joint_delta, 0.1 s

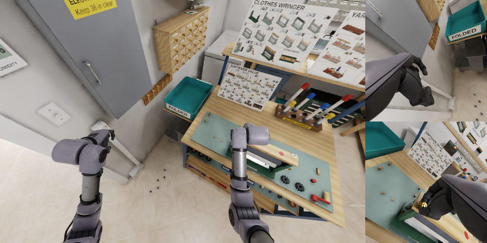R joints 22 1 102 -18 -90 21, 558 -336 240, 0 -6 -100, 89 -46 3, 11, tips 15 30 125, 21 56 126, 5 56 125, -12 42 59, -27 39 53. L joints 13 21 126 13 -99 17, 487 358 290, 4 3 -100, -99 -14 -4, 17, tips 16 -24 108, 23 -69 110, 5 -44 74, -11 -40 66, -27 -38 60. Torso joints 649. Base. Head 0 55. Camera 232 0 852, 57 0 -82, 0 -100 0

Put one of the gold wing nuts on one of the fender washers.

R499501500500501500497t500501500i500500500m500500500r500500500l500500500 L500499500499500500501t500500500i500499500m500500500r500500499l500500500 B500500500
